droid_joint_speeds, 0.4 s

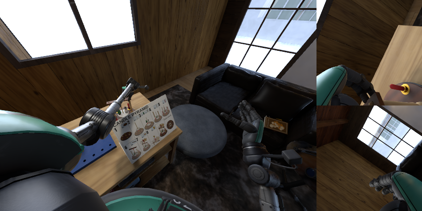R joints -18 8 -4 126 42 -8 56, 468 -139 435, 64 75 16, 75 -65 10, 96, tips 15 -12 123, 21 106 124, 4 106 125, -13 107 122, -28 104 102. L joints 44 22 -10 46 -15 -67 34, 592 496 202, -21 27 -94, -76 -65 -2, 20, tips 15 -29 124, 24 -65 125, 6 -65 125, -10 -43 56, -22 -42 51. Torso joints 405. Base. Head 22 43. Camera 81 31 736, 67 27 -69, 37 -93 0

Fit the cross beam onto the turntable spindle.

[0.00, 0.00, 0.00, 0.00, 0.00, 0.00, 0.00, 0.00, 0.000, 0.000, 0.000, 0.000, 0.000, 0.000, 0.000, 0.000, 0.000, 0.000, 0.000, 0.000, 0.000, 0.000, 0.000, 0.01, 0.00, 0.00, -0.03, 0.00, 0.02, 0.01, 0.94, -0.003, 0.027, 0.009, 0.002, -0.014, 0.004, 0.001, -0.010, 0.005, 0.000, 0.000, 0.000, 0.000, 0.000, 0.000, 0.000, 0.000, 0.000, 0.000, 0.00, 0.00]
